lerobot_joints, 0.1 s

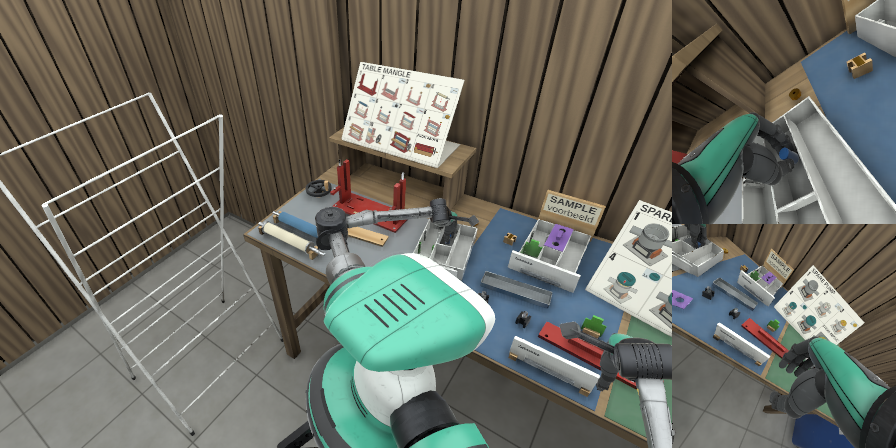R joints 118 63 -63 119 -80 88 -153, 434 -156 253, 0 0 -100, 83 56 0, 39, tips 15 20 124, 21 74 125, 4 74 125, -12 75 122, -28 77 109. L joints 100 92 -86 109 55 -73 69, 506 515 36, 5 2 -100, -69 -72 -4, 8, tips 14 -35 124, 24 -58 125, 6 -59 125, -10 -43 56, -22 -42 51. Torso joints 171. Base. Camera -146 -425 1022, 20 75 -63, 95 -31 -7
{"right_j1.pos": 117.5, "right_j2.pos": 63.0, "right_j3.pos": -63.1, "right_j4.pos": 119.4, "right_j5.pos": -79.6, "right_j6.pos": 87.7, "right_j7.pos": -152.7, "right_grip.pos": 41, "right_thumb_x.pos": 14.9, "right_thumb_y.pos": 20.1, "right_thumb_z.pos": 123.9, "right_index_x.pos": 21.0, "right_index_y.pos": 74.2, "right_index_z.pos": 125.0, "right_middle_x.pos": 4.0, "right_middle_y.pos": 74.2, "right_middle_z.pos": 124.8, "right_ring_x.pos": -12.4, "right_ring_y.pos": 75.3, "right_ring_z.pos": 121.8, "right_little_x.pos": -27.6, "right_little_y.pos": 77.3, "right_little_z.pos": 109.2, "left_j1.pos": 100.2, "left_j2.pos": 92.2, "left_j3.pos": -86.3, "left_j4.pos": 109.1, "left_j5.pos": 54.7, "left_j6.pos": -73.4, "left_j7.pos": 68.7, "left_grip.pos": 9, "left_thumb_x.pos": 14.0, "left_thumb_y.pos": -35.3, "left_thumb_z.pos": 123.8, "left_index_x.pos": 24.4, "left_index_y.pos": -58.2, "left_index_z.pos": 125.3, "left_middle_x.pos": 6.2, "left_middle_y.pos": -59.3, "left_middle_z.pos": 124.8, "left_ring_x.pos": -10.1, "left_ring_y.pos": -43.3, "left_ring_z.pos": 55.8, "left_little_x.pos": -21.9, "left_little_y.pos": -42.3, "left_little_z.pos": 50.9, "t1.pos": 171.0, "forward.pos": 0.0, "left.pos": 0.0, "turn_left.pos": 0.0}

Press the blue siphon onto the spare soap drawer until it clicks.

{"right_j1.pos": 117.5, "right_j2.pos": 62.9, "right_j3.pos": -63.1, "right_j4.pos": 119.3, "right_j5.pos": -79.7, "right_j6.pos": 87.8, "right_j7.pos": -152.7, "right_grip.pos": 41, "right_thumb_x.pos": 15.0, "right_thumb_y.pos": 19.8, "right_thumb_z.pos": 123.9, "right_index_x.pos": 21.0, "right_index_y.pos": 74.3, "right_index_z.pos": 125.0, "right_middle_x.pos": 4.1, "right_middle_y.pos": 74.4, "right_middle_z.pos": 124.9, "right_ring_x.pos": -12.5, "right_ring_y.pos": 75.7, "right_ring_z.pos": 121.7, "right_little_x.pos": -27.5, "right_little_y.pos": 77.2, "right_little_z.pos": 109.2, "left_j1.pos": 100.1, "left_j2.pos": 92.1, "left_j3.pos": -86.4, "left_j4.pos": 108.9, "left_j5.pos": 54.8, "left_j6.pos": -73.2, "left_j7.pos": 68.7, "left_grip.pos": 0, "left_thumb_x.pos": 18.5, "left_thumb_y.pos": -64.1, "left_thumb_z.pos": 110.9, "left_index_x.pos": 21.3, "left_index_y.pos": -42.9, "left_index_z.pos": 119.2, "left_middle_x.pos": 5.5, "left_middle_y.pos": -46.2, "left_middle_z.pos": 118.4, "left_ring_x.pos": -10.4, "left_ring_y.pos": -42.7, "left_ring_z.pos": 56.0, "left_little_x.pos": -21.6, "left_little_y.pos": -42.3, "left_little_z.pos": 50.9, "t1.pos": 171.1, "forward.pos": 0.1, "left.pos": 0.0, "turn_left.pos": 0.0}
